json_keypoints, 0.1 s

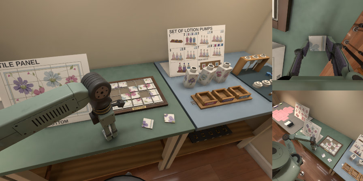R 538 30 24, 0 -1 -100, -93 -36 0, 47. Base. Camera 237 -19 512, 72 -17 -68, -23 -97 0
{"arm": {"points": [538.6, 31.0, 143.5, 569.9, 42.6, 23.4, 507.0, 18.2, 23.7]}, "base": [0.0, 0.0, 0.000]}

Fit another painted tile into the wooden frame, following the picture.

{"arm": {"points": [539.9, 30.2, 147.5, 569.3, 41.5, 27.5, 510.3, 17.6, 27.6]}, "base": [0.1, -0.2, 0.000]}
